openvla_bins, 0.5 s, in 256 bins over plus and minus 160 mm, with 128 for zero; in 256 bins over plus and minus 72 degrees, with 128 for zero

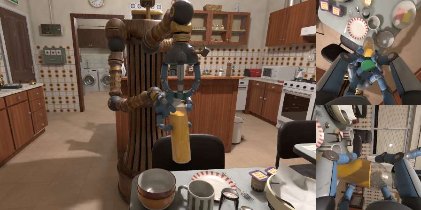R 86 43 699, 37 35 -86, -62 -60 -51, 82, tips 0 -58 178, 43 -4 176, -3 44 177, -57 -2 178. L 85 -45 684, 1 98 21, -11 21 -97, 35, tips 0 26 178, 27 -1 178, 0 -28 179, -28 -1 178. Camera 1222, 1 -97 -25

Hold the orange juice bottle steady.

128 128 128 128 128 128 88 128 128 128 128 127 129 128 128 128 128 128 128 127 127 129 128 128 128 26 128 129 129 131 127 130 128 126 130 125 128 130
